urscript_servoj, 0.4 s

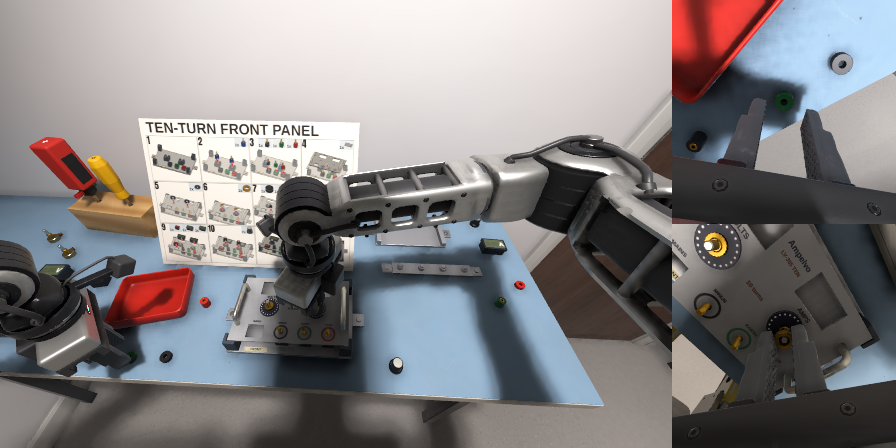R joints 81 9 -96 105 -100 86 -148, 329 36 71, 0 0 -100, 90 -43 0, 14. L joints 91 94 -115 134 -108 73 -5, 260 349 43, 0 0 -100, -74 -68 0, 31. Torso joints 448. Base. Head 0 46. Camera 121 0 473, 70 0 -72, 0 -100 0
servoj([1.4181, 0.1642, -1.6670, 1.8399, -1.7515, 1.4962, -2.5824]) # right
rq_move(221) # right
servoj([1.5845, 1.6408, -2.0141, 2.3388, -1.8792, 1.2703, -0.0803]) # left
rq_move(183) # left
set_torso([0.448])
set_base([0.000, 0.000, 0.0000])
set_head([0.0016, 0.7979])

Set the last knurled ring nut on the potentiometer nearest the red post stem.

servoj([1.4027, 0.1637, -1.6833, 1.8314, -1.7706, 1.4809, -2.5860]) # right
rq_move(255) # right
set_base([0.000, 0.000, -0.0002])
